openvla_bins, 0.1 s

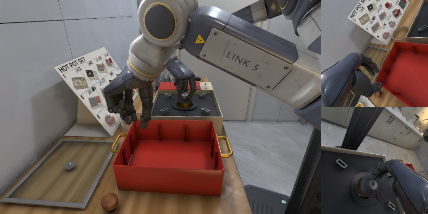R 95 -51 757, 5 90 43, 72 26 -64, 21, tips 16 29 125, 24 65 125, 6 66 125, -10 40 65, -21 39 59. L -52 29 425, 5 90 43, 75 25 -62, 24, tips 15 -27 124, 24 -66 125, 7 -66 125, -10 -40 66, -21 -39 60. Base. Camera 399, -5 -90 -43

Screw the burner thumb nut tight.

128 128 129 130 163 144 14 128 128 128 128 128 128 128 128 128 128 128 128 128 128 128 128 128 128 128 128 128 65 128 128 128 128 128 128 128 128 128 128 128 128 128 128 128 128 128 128
